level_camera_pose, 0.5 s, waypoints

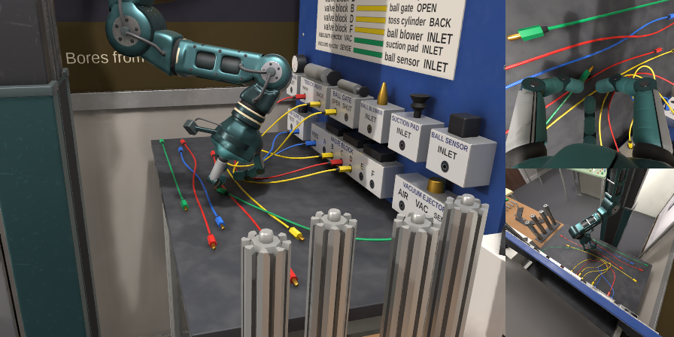R -52 332 883, -23 85 48, 52 -31 79, 22, tips 0 -19 136, 16 9 137, -17 10 137. Base. Camera 375, 0 34 94, 100 -1 0
R487583471477585548552469579022t500500500i500500500m500500500 B500500500

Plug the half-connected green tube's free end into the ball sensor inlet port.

R487593471472585545550473582013t500505500i496497500m505497500
